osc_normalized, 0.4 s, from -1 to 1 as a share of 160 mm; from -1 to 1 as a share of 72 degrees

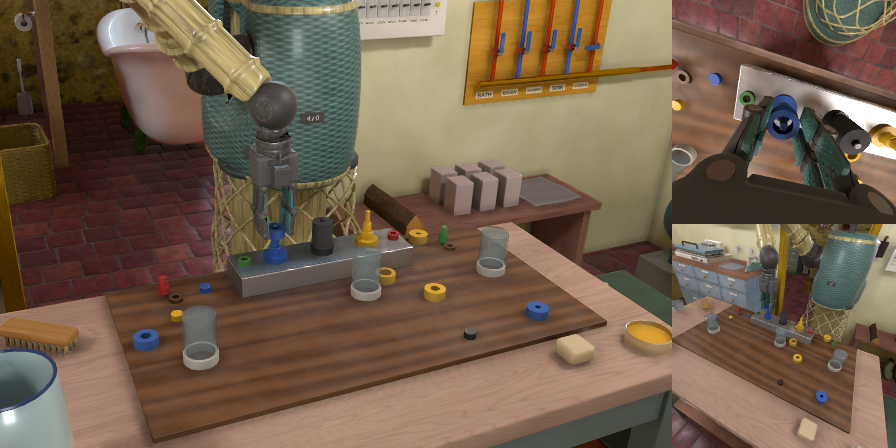R 636 -208 131, 0 1 -100, -9 100 1, 36. Camera 1878 -522 731, -85 30 -42, 32 95 3

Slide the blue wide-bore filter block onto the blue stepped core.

[-0.001, 0.001, -0.066, 0.000, 0.000, 0.000, 0.49]
